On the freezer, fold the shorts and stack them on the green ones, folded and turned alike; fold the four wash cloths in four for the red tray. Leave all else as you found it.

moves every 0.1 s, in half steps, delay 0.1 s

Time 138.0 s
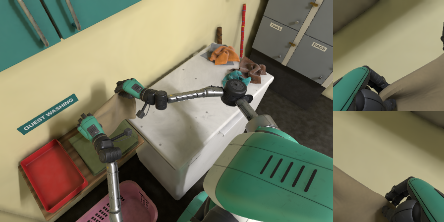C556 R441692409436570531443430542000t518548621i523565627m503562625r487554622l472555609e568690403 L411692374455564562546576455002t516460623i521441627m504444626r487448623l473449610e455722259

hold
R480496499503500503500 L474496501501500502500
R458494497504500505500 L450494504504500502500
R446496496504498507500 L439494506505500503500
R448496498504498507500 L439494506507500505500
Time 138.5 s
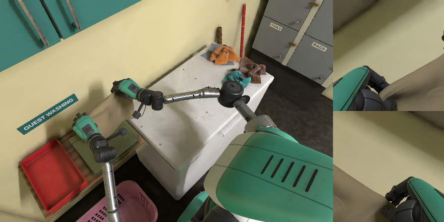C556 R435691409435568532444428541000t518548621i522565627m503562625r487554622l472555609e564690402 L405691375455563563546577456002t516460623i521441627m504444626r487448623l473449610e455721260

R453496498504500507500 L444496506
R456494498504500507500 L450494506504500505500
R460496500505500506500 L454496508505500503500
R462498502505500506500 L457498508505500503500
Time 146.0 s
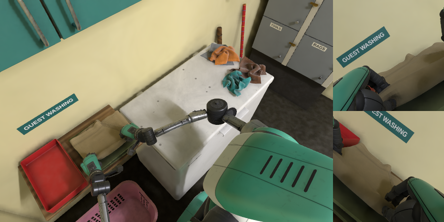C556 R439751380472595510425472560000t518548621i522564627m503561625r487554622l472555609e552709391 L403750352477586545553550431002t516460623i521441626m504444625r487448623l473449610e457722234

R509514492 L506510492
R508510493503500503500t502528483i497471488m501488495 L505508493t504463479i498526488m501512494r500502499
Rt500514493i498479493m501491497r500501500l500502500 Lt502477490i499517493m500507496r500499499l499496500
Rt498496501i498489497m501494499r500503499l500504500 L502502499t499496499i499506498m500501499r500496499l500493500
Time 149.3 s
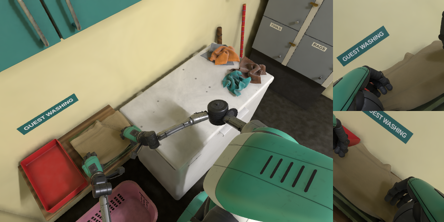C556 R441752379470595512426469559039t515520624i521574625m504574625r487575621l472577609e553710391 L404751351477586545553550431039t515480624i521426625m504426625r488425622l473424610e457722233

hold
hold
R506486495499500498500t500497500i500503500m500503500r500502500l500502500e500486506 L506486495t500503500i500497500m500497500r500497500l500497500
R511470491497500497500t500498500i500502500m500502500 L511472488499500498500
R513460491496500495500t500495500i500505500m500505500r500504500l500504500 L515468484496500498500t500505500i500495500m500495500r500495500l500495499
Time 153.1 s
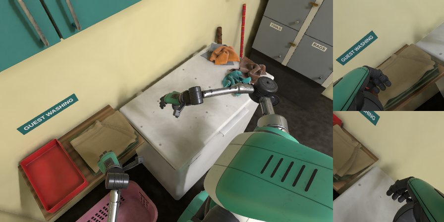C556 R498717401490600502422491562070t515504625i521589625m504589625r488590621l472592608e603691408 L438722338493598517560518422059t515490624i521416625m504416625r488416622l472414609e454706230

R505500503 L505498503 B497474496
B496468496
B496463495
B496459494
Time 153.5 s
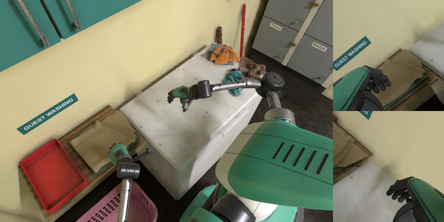C556 R508717410490599502423491563070t515504625i521589625m504589625r488590621l472592608e611691414 L447722347494598517559518421059t515490624i521416625m504416625r488416622l472414609e460706237

B495455493
B494451493
B494448492
B493445492
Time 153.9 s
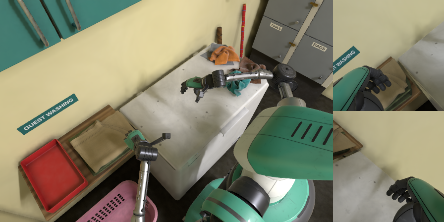C556 R528717427490599502424491565070t515504625i521589625m504589625r488590621l472592608e633691429 L466722365494598517557518420059t515490624i521416625m504416625r488416622l472414609e477706256

B493443492
B493441492
B493440491
B493440491
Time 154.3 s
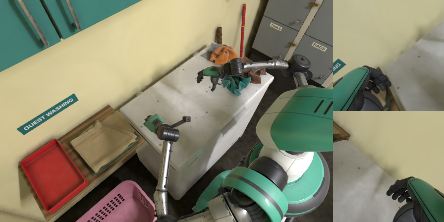C556 R551717445490599502426491567070t515504625i521589625m504589625r488590621l472592608e655691445 L487722385494598517555518418059t515490624i521416625m504416625r488416622l472414609e496706275

B493440491
B493441491
B493442492
B494445492
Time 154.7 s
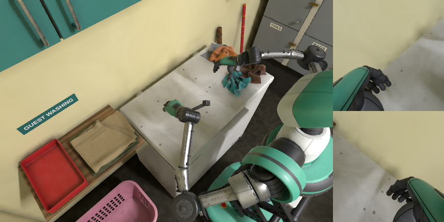C556 R574717462490599502428491569070t515504625i521589625m504589625r487590621l472592608e679691459 L509721404495598517553518417059t515490624i521416625m504416625r488416622l472414609e515706294

B494447492
B494450493
B495454494
B495458494
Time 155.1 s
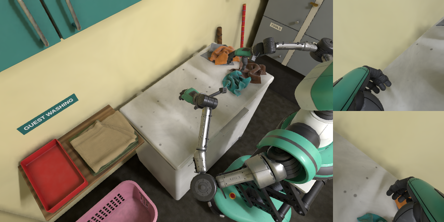C556 R594717477490599502429491570070t515504625i521589625m504589625r487590621l472592608e699691471 L528721420495598517551518416059t515490624i521416625m504416625r488416622l472414609e531706310

B496463494
B496468495
B497473496
B497478497
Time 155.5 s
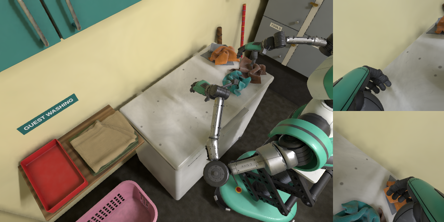C556 R608717486490599502430491571070t515504625i521589625m504589625r487590621l472592608e712691479 L540721430495598517549518415059t515490624i521416625m504416625r488416622l472414609e542706320

B498484498
B499490499
hold
hold
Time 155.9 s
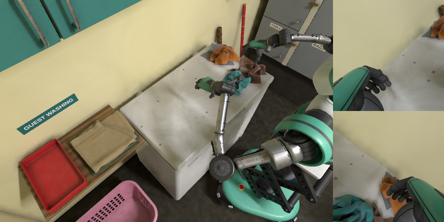C556 R612717489490599502431491571070t515504625i521589625m504589625r487590621l472592608e717691482 L545721433495598517549518415059t515490624i521416625m504416625r488416622l472414609e546706324

hold
hold
hold
hold
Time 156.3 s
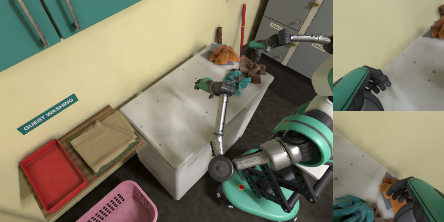C556 R612717489490599503431491571070t515504625i521589625m504589625r488590621l472592608e716691482 L544721433495598518549518415059t515490624i521416625m504416625r488416622l472414609e546706323

R516502512499502501500t500502500i500498500m500499500r500499500l500499500 L519504506496488499500
R530504521499506501500t500510500i500495500m500497500r500498500l500498501 L533508511493474499500t500498500i500501500r500501500l500501500
R538504526499506501500t500503500i500498500m500499500 L543510514493468499500t500499500m500501500
R538504526497506503500t501513499i500493500m500495499r500497500l500498501 L545510516493468499500t500498500i500502500m500502500r500502500l500502500
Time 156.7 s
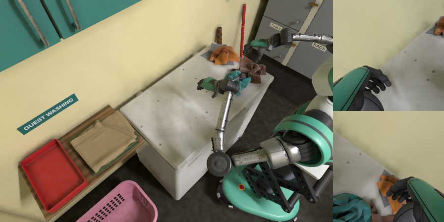C556 R617717492489599502433491574062t515510625i521586625m504588625r488588621l472590609e722691480 L550723435494599513562514423058t515489624i521417625m504416625r488416622l472414609e545709332

R536506526497506503500t500498500i500499500m500498500 L545512516491468498500t500495500i500503500
R534508525497506503500t500498500i500499500m500498500r500497500l500498500 L545512516491468498500t500498500i500502500m500502500r500502500
R533508524497506503500 L544514517494470498500t500495500i500503500l500501500
R534506522497506503500t500499500i500499500m500498500r500498500 L545516519496470499500t500500501i500501500m500502500r500502500l500501500
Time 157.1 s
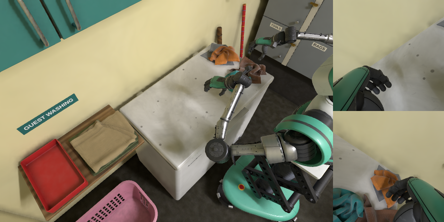C556 R624719498487599501436491577060t515510625i521584625m504585625r488585621l473587609e731690476 L559726438494600507579509439052t515486624i521419625m504418625r488418622l472416609e547713348

R532508521497506503500t500505500i500497500m500499500l500499500 L545518519494470498500t500501500
R532508521497506503500t500501500i500498500m500498500r500498500l500498500 L547516520494470498500t500501500i500501500m500502500l500501500e518498570
R530508521497506503500t500506500i500497500m500498500r500498500l500497500 L548518521497472497500r500501500l500501500e501452562
R528510520497506503500t501514498i500492499m500495499r500497500l500497500 L547518520497470497500i499500500r500501500l500502500e492416557
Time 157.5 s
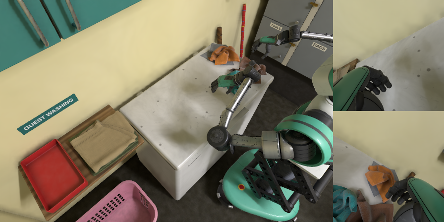C556 R631721502484599499440491580055t515513625i521582625m504583625r488583621l473585609e737688472 L570730442495600503590506458051t515486624i521421625m504420625r488419622l472417609e550710363

R528510517497506503500t500501500i500499500m500499500 L545520519497470497500t500499500i500501500r500501500l500501500e499410558
R528510517497508503500i500501500m500498500r500498500l500498500 L547520520497470497500t500499500i500500501r500501500l500501500e512422562
R528512517496508504500l500499500 L547524520498468496500t500495500i500503500m500502500e524440564
R528512517496506504500t500498500i500499500m500498500r500498500l500498500 L547524523500468497500t500499500i500501500r500501500l500501500e532452563
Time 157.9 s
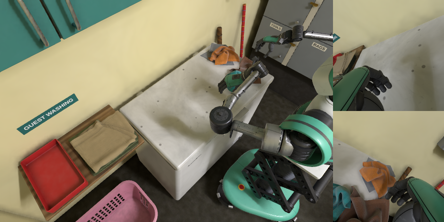C556 R637723506482598498445492583050t515515625i521580625m504580625r488581621l473582609e743686469 L580735447496600500598504479048t515485624i521421626m504421625r488420622l472419609e553694376

R526512515498506506500i500499500l500499500 L548526524500468497500t500494499i500504499m500502499r500501500e541464563
R524512516498506506500t500502500i500498500m500498500r500498500l500498500 L550526525500468497500t500501500i501500500m500501500r500501500l500501500e546474562
R525514514496506504500t500506499i500497500m500499500 L551528524500468497500i500499500r500501500e550484558
R525516514496506504500t500502500i500498500m500498500r500498500 L552530525500468497500t500502500i500499500r500501500l500501500e554494553
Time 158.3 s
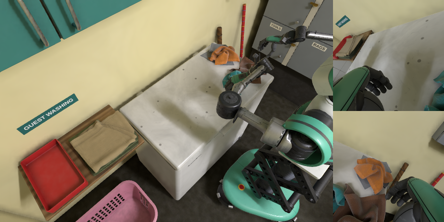C556 R642726509478597496449492585047t515516624i521578625m504578625r488579621l473580609e747685465 L590741452498600499600502503045t515483624i521423625m504423625r488421622l472420609e562688389

R522514514499508504500t500506500i500497500l500499500 L553530528501468496500r500501500e557500550
R520516510499508504500t500499500i500499500 L550530525503470497500e555506544
R513510506i500501500 L531518514501482499500
Rt500497500i500501500 L510504504
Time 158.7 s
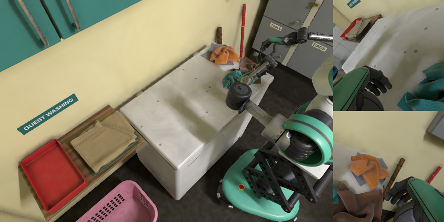C556 R646729512475597496453491588043t515518624i521576625m504577625r488578621l473580609e750683462 L600747457499600500597501523045t515483624i521423625m504423625r488422622l472420609e573689398

hold
hold
hold
hold
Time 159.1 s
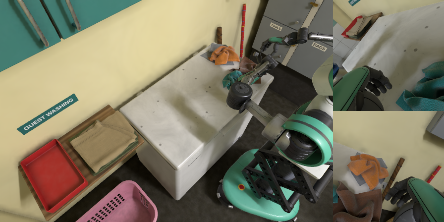C556 R646729512475597496453491588045t515517624i521577625m504577625r488578621l473580609e750683462 L600747457500600500597500523045t515483624i521423625m504423625r488422622l472420609e573689398

R499498499 L500500500
L499500499
hold
hold
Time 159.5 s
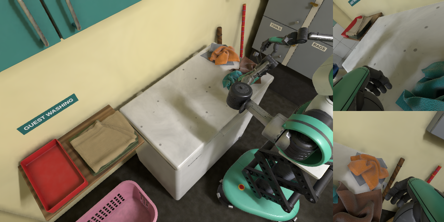C556 R646729512475597496453491588045t515517624i521577625m504577625r488578621l473580609e750683462 L600747457500600500597500523045t515483624i521423625m504423625r488422622l472420609e573689398

R500500500
L500500500
L499506501e501496501
L498518506e504496504
L498526506e506502505
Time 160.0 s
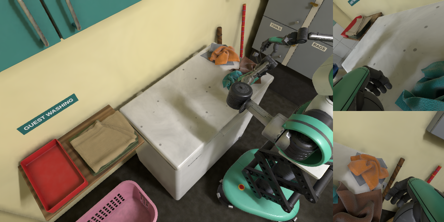C556 R646729512475597496453491588045t515517624i521577625m504577625r488578621l473580609e750683462 L600748457500600500597500523045t515483624i521423625m504423625r488422622l472420609e573689398

L499528507e506516502
L498528506e506528502
L499526504e504530498
L500526500e503532497
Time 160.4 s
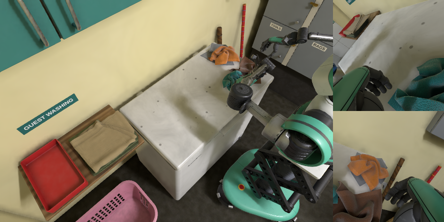C556 R646729512475597496453491588045t515517624i521577625m504577625r488578621l473580609e750683462 L599755459500600500597500523045t515483624i521423625m504423625r488422622l472420609e574693399

L500526500e503528497
L499526499
L500520500
L500514500
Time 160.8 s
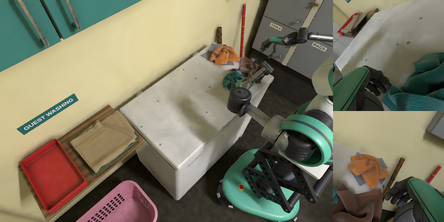C556 R646729512475597496453491588045t515517624i521577625m504577625r488578621l473580609e750683462 L599760459500600500597500523045t515483624i521423625m504423625r488422622l472420609e575698398

hold
hold
Lt500498500i500502500m500503500r500503500l500503500
Lt500495500m500502500r500506500l500506500
Lt501481497i500509499m500505499
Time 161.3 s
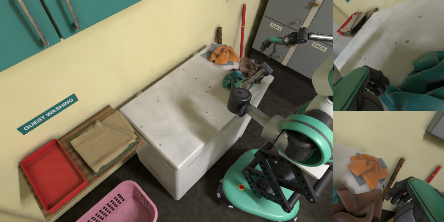C556 R646729512475597496453491588045t515517624i521577625m504577625r488578621l473580609e750683462 L599761459500600500597500523043t515482624i521424625m504424625r488424622l472422609e575698398

Lt500497500i500502500m500501500r500502500l500502500
Lt501488498i500508499m500505499r500504500l500504500
Lt502483495i499511498m500508498r500505500l500505500
Lt502477493i499513497m500509498r500505500l500505500
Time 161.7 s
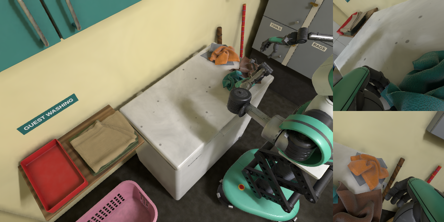C556 R646729512475597496453491588045t515517624i521577625m504577625r488578621l473580609e750683462 L599761459500600500597500523030t515473623i521429625m504427625r488428622l472426609e575698398

Lt502476490i499514496m500510498r500505500l500505500
Lt501488496i500509498m500507499r500506500l500506500
Lt500496499i500506499m500504500r500505500
Lt500499500i500506499m500502501r500505500l501505500
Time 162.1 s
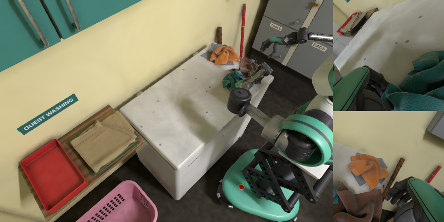C556 R646729512475597496453491588045t515517624i521577625m504577625r488578621l473580609e750683462 L599761459500600500597500523000t517453618i520439623m504440622r488436622l472435609e575698398

Lt500501501i500506499r500505500l501504500
Lt500499501m500502501l500504500
Lt500494498i500509497m500503499
Lt501489496i500511497m500505499r500502500l500502500
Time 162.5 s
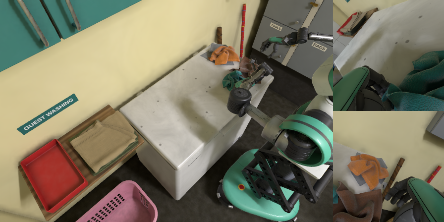C556 R646729512475597496453491588045t515517624i521577625m504577625r488578621l473580609e750683462 L599761459500600500597500523000t517455620i521440624m504442624r488442622l472440609e575698398

Lt502479489i499517494m500507497r500502500l500502500
Lt503476486i499519492m500508497l500502500
Lt503474484i499521491m501508497r500502500l500502500
Lt504473484i500522491m501508497r500502500l500502500
Lm501508497r500502500l500502500
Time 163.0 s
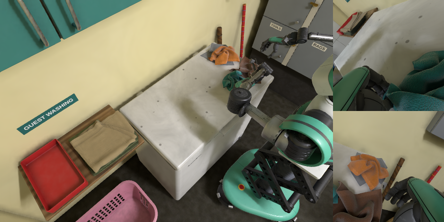C556 R646729512475597496453491588045t515517624i521577625m504577625r488578621l473580609e750683462 L599761459500600500597500523000t516453620i519441625m504446623r488445622l472443609e575698398

Lt505472483i501523490m500508497r500502500l500502500
Li503524490m501508497r500502500l500502500
Lm501509496r500502500l500502500
Lt504471482r500502500
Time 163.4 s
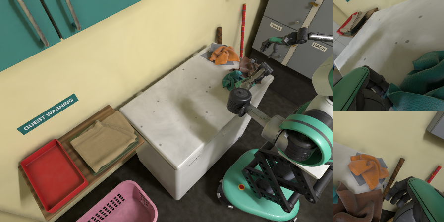C556 R646729512475597496453491588045t515517624i521577625m504577625r488578621l473580609e750683462 L599761459500600500597500523000t518453620i521441625m504448623r488448622l472446609e575698398

Li498525489l500501500
L499496499m500508496l500501500
L498480493503510500500m500509496r500501500e483476493
L496464486506522500500t502470481l500501500e468454485
L495460485507528501500r500501500l500501500e465454479
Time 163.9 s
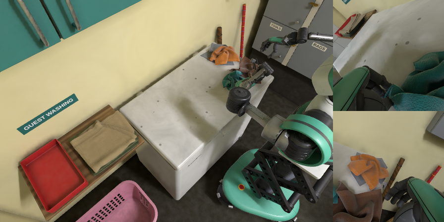C556 R646729512475597496453491588045t515517624i521577625m504577625r488578621l473580609e750683462 L599757458500600502599500516000t519452620i523442626m503450623r488449622l472447609e572693397

L495466485507528501500t502470481i496526489r500501500l500501500e465466477
L494478486506528500500m502507497r500501500l500501500e466476475
L489486488506528500500t502469481i496526488r500501500
L490486491507530501500t503468480i497527487m501507496r500502500l500502500
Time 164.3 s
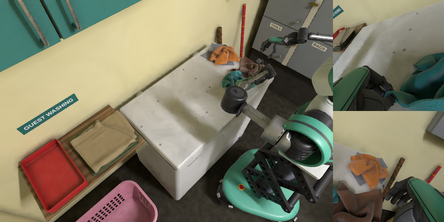C556 R646729512475597496453491588045t515517624i521577625m504577625r488578621l473580609e750683462 L597752455500600507600500494000t519452621i523442626m505451623r488450622l472448609e564688391

L491488489507530501500
L491490486506530500500
L489492488506530500500
L489492488506532502500
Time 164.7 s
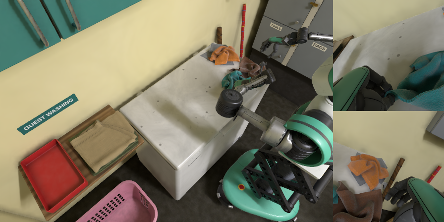C556 R646729512475597496453491588045t515517624i521577625m504577625r488578621l473580609e750683462 L595750453502599512596501472000t518452621i521441626m504451623r488452622l472450609e557685384

L488492489506532502500
L488494489507534501500
L488496489506534500500
L487496488506534500500
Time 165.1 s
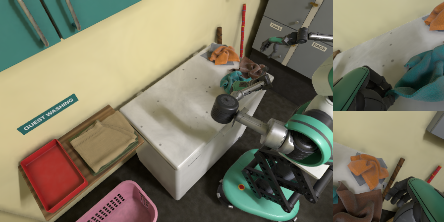C556 R646729512475597496453491588045t515517624i521577625m504577625r488578621l473580609e750683462 L593749451504599515586504449000t518452621i521441626m504451623r488452622l472450609e551683375

L487494488507534501500
L485496490506536502500
L487498491504534501500
L493500493503522500500
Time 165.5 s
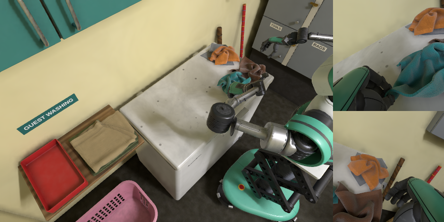C556 R646729512475597496453491588045t515517624i521577625m504577625r488578621l473580609e750683462 L590748448507598517570508429000t518451621i521441626m504451623r488452622l472450609e546682363

L497500497
hold
hold
hold
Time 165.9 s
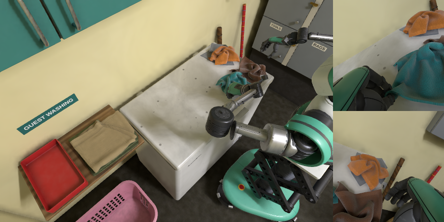C556 R646729512475597496453491588045t515517624i521577625m504577625r488578621l473580609e750683462 L589748448507598518567508427000t518451621i521441626m504451623r488452622l472450609e545682361

hold
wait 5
L501500501 B500501500
L503500505 B499503500
L503498508 B498504500
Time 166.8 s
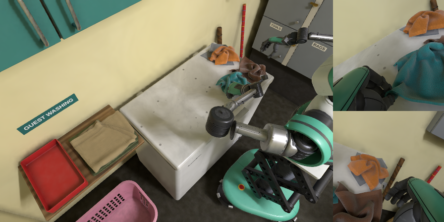C556 R646729512475597496453491588045t515517624i521577625m504577625r488578621l473580609e750683462 L590748448507598518568508427000t518451621i521441626m504451623r488452622l472450609e545682362

L505498510 B497506500
L506498514501500501500 B497507500
L507500517 B496509500
L510500519 B495510500
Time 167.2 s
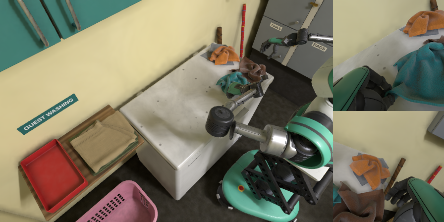C556 R645729509475597496453491588045t515517624i521577625m504577625r488578621l473580609e748683459 L590748448507598518568509427000t518451621i521441626m504451623r488452622l472450609e545682362

L510500522 B495511500
L511498523e511496523 B495512500
L511498526e513494525 B494514500
L513498528e513498525 B493514500
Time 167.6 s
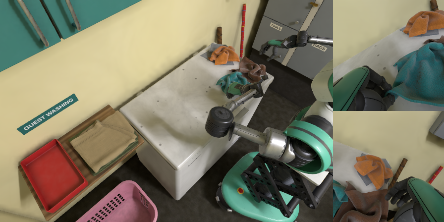C556 R642729504475597496453491588045t515517624i521577625m504577625r488578621l473580609e746683453 L590748449507598518568509427000t518451621i521441626m504451623r488452622l472450609e545682362

L513500528e514504529 B493514500
L514498529e514502526 B494515500
L516500530e516502527 B494515500
L513498530 B493515500
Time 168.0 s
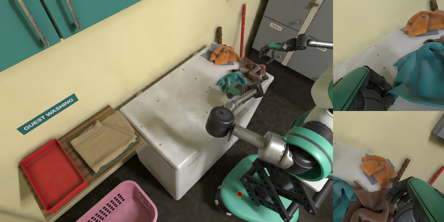C556 R640729497475597496453491588045t515517624i521577625m504577625r488578621l473580609e743683447 L590748449507598518568509427000t518451621i521441626m504451623r488452622l472450609e546682362

L513502528 B493515500
L513496528 B494514500
L513498525 B494513500
L511500523 B494512500
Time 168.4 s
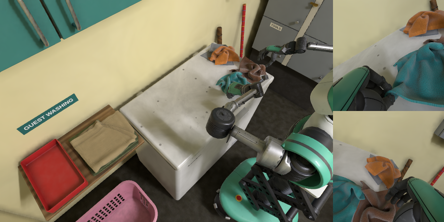C556 R637729491475597496453491588045t515517624i521577625m504577625r488578621l473580609e740683441 L590748448507598518568509427000t518451621i521441626m504451623r488452622l472450609e546683361

L510500522 B495511500
L510500519 B496510500
L507500517 B496508500
L506500514 B497507500
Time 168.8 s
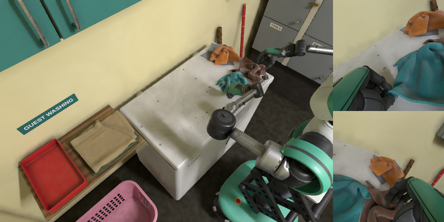C556 R635729486475597496453491588045t515517624i521577625m504577625r488578621l473580609e738683437 L590748448507598518568508427000t518451621i521441626m504451623r488452622l472450609e547684359

L506498511 B498505500
L505498507 B499504500
L502500504
hold
